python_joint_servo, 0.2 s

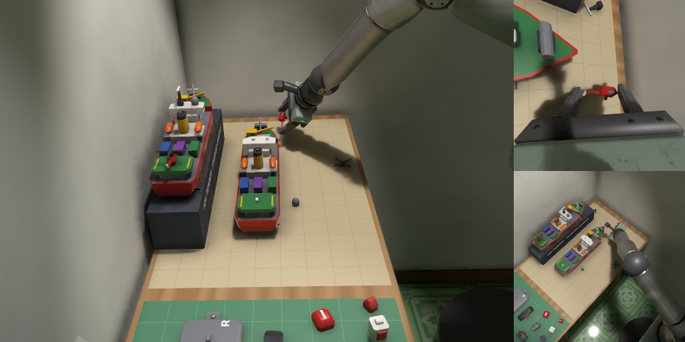R joints -1 56 -31 95 -13 -4 -5, 656 -312 51, 47 -50 -73, 0 -82 57, 63. Torso joints 514. Camera 660 850 649, 6 -83 -55, -100 -3 -6
arm.servo_j([-0.014, 0.980, -0.546, 1.664, -0.224, -0.069, -0.090])
arm.gripper.move(0.063)
torso.move(0.514)

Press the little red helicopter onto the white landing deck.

arm.servo_j([-0.092, 1.001, -0.615, 1.672, -0.266, -0.003, -0.143])
arm.gripper.move(0.060)
